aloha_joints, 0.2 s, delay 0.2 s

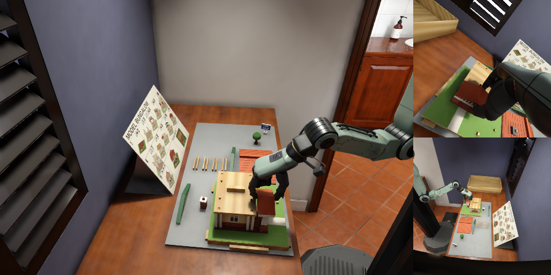R joints -37 -6 119 -14 -78 24, 460 246 141, 1 3 -100, 98 21 2, 28, tips 19 23 148, 19 87 150, 8 54 75, -13 52 68. Torso joints 811. Base. Camera 419 915 809, 27 -78 -57, -95 -32 -1
[-0.644, -0.098, 2.078, -0.250, -1.363, 0.417, 0.25, 0.019, 0.023, 0.148, 0.019, 0.087, 0.150, 0.008, 0.054, 0.075, -0.013, 0.052, 0.068, 0.811, 0.000, 0.000, 0.000]

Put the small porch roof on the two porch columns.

[-0.643, -0.097, 2.081, -0.249, -1.366, 0.416, 0.26, 0.019, 0.022, 0.148, 0.019, 0.089, 0.150, 0.008, 0.054, 0.076, -0.013, 0.052, 0.068, 0.811, 0.000, 0.000, 0.000]
